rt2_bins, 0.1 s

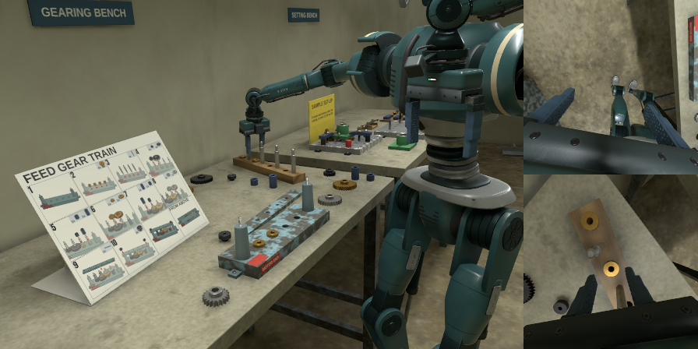R 223 -716 79, 0 -12 -99, -100 -3 1, 46. L 324 261 307, 0 0 -100, 0 -100 0, 110. Base. Camera 892 765 492, -40 -86 -30, -90 44 -6

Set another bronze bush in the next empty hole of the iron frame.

0 128 128 128 128 128 128 149 128 128 128 128 128 128 0 128 128 128
